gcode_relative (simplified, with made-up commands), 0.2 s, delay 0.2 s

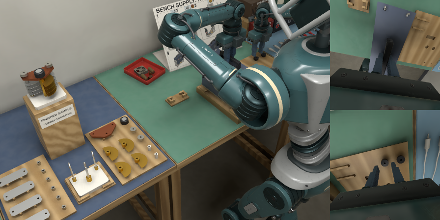R 512 -308 46, 0 0 -100, 0 -100 0, 34. L 384 0 202, 0 0 -100, 0 -100 0, 14. Base. Camera -458 839 1001, 63 -40 -67, -57 -82 -4

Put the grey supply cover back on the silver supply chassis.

T2 G91 G1 X0.7 Y0.8 Z-2.2 A0.0 B0.0 C0.0 S0.3
